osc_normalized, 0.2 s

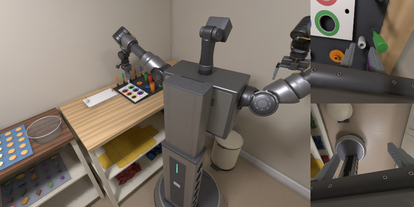R 427 -310 271, 0 0 -100, 0 -100 0, 110. L 229 786 76, 0 0 -100, 26 96 0, 32. Base. Camera -635 -289 754, 60 54 -59, 63 -77 -7

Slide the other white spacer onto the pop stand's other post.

[0.000, 0.000, 0.000, 0.000, 0.000, 0.000, -1.00, -0.004, -0.004, -0.046, 0.000, 0.000, 0.000, 0.42, 0.000, 0.000, 0.000]
